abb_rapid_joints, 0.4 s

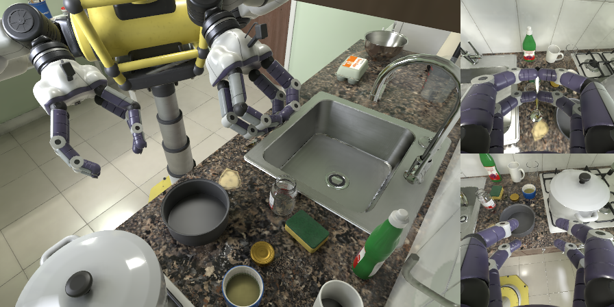R joints 102 54 -79 139 -113 77 -23, 629 -190 1124, 69 28 -67, 37 -93 0, 88, tips 30 -57 234, 29 57 235, -29 57 235, -29 -57 235. L joints 130 26 -110 118 -110 86 22, 747 167 1173, 76 20 -62, 32 -94 8, 0, tips 29 13 209, 29 -11 209, -29 -13 210, -29 12 210. Torso joints 579. Camera 1160 -87 1569, -67 23 -70, 36 93 -3
T_ROB_R: MoveAbsJ [102.4,54.0,-79.4,139.2,-113.3,77.4,-22.5], vmax, fine, tool0;
T_ROB_R: g_MoveTo 88.3;
T_ROB_R: Set_thumb [29.6,-56.9,234.3];
T_ROB_R: Set_index [29.5,57.0,234.8];
T_ROB_R: Set_middle [-29.5,57.1,234.7];
T_ROB_R: Set_ring [-29.5,-56.6,234.6];
T_ROB_L: MoveAbsJ [129.6,26.1,-109.6,118.3,-109.9,85.5,22.0], vmax, fine, tool0;
T_ROB_L: g_MoveTo 0.0;
T_ROB_L: Set_thumb [29.3,12.5,208.9];
T_ROB_L: Set_index [29.5,-11.0,208.7];
T_ROB_L: Set_middle [-29.5,-12.8,209.8];
T_ROB_L: Set_ring [-29.5,12.1,210.0];
Set_torso [579.5];

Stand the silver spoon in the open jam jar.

T_ROB_R: g_MoveTo 88.1;
T_ROB_R: Set_thumb [29.6,-57.4,234.3];
T_ROB_R: Set_index [29.5,56.7,234.8];
T_ROB_R: Set_middle [-29.5,57.1,234.6];
T_ROB_L: MoveAbsJ [130.3,22.4,-118.7,121.5,-129.4,90.1,28.9], vmax, fine, tool0;
T_ROB_L: Set_thumb [29.2,12.8,208.6];
T_ROB_L: Set_index [29.5,-10.5,208.0];
T_ROB_L: Set_middle [-29.5,-10.4,208.0];
T_ROB_L: Set_ring [-29.5,9.1,208.3];
